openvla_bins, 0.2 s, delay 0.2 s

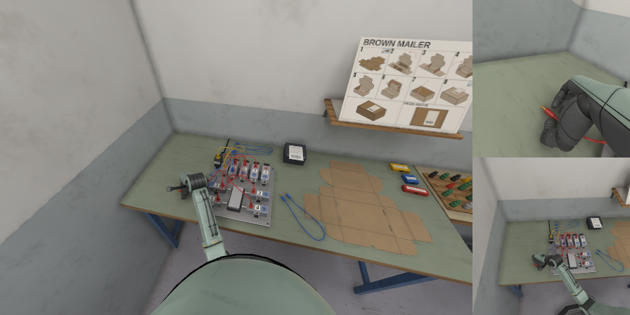R -280 177 881, -32 72 61, -25 -69 68, 15, tips 22 32 129, 23 80 130, 8 53 89, -14 48 80. Base. Head 7 46. Camera 755, 0 -70 -72

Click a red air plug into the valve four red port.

128 128 128 128 128 128 27 128 131 128 128 125 128 128 128 128 128 128 128 128 128 128 128 128
